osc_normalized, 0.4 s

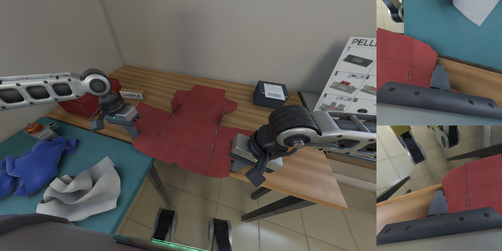R 304 -104 17, 4 21 -98, 18 96 21, 0. L 374 254 17, -4 -21 -98, 18 96 -21, 0. Base. Head 9 48. Camera 118 12 390, 66 10 -74, 16 -99 0

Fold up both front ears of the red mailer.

[0.025, 0.141, 0.187, 0.183, -0.034, -0.003, 1.00, -0.026, -0.138, 0.185, -0.184, 0.030, 0.001, 1.00, 0.000, 0.000, 0.000, 0.000, 0.000]
